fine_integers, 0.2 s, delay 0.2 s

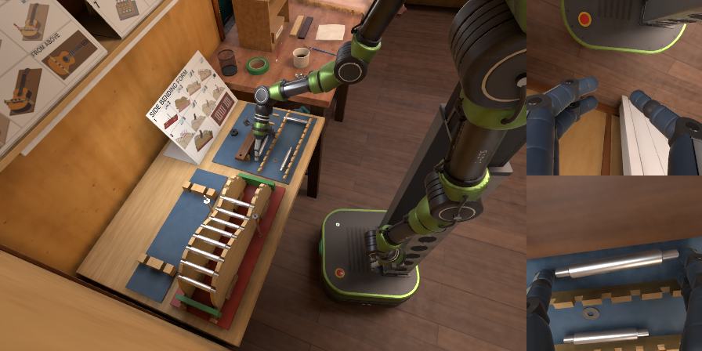R 516 -226 827, 0 0 -100, -34 -94 0, 126, tips 0 -75 146, 12 74 147, -12 74 146. L 34 220 661, 0 0 -100, -100 0 0, 34, tips 0 26 146, 12 -25 147, -12 -25 147. Base. Camera 336 603 1846, 14 -55 -83, -99 -9 -10
51590,-22560,82700,30936,-5455,23,12610,0,-7495,14562,1151,7429,14668,-1152,7379,14640,3442,22011,66066,-22217,22211,55,3362,0,2574,14561,1151,-2499,14661,-1152,-2498,14661,0,0,0

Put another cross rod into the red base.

51630,-22654,82317,30932,-5456,26,12610,0,-7095,14662,1151,7179,14768,-1152,7129,14740,3462,22002,66068,-22217,22210,53,3414,0,2619,14584,1151,-2530,14669,-1151,-2530,14669,-11,-5,-1
